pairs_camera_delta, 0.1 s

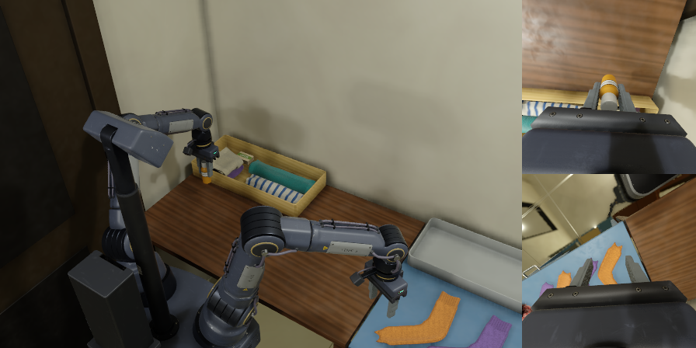R 314 336 1402, 6 78 63, -50 -52 69, 60. L -204 -9 1995, 3 80 60, -82 -33 48, 31. Base. Camera 1376, -5 -78 -63

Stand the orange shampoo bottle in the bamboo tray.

R: position x=+0 y=+0 z=+0 | L: position x=+28 y=-14 z=+13 rotation rx=+0.2 ry=+0.1 rz=-0.1 grip=-2 | base forward=+0 left=+0 turn_left=+0.0
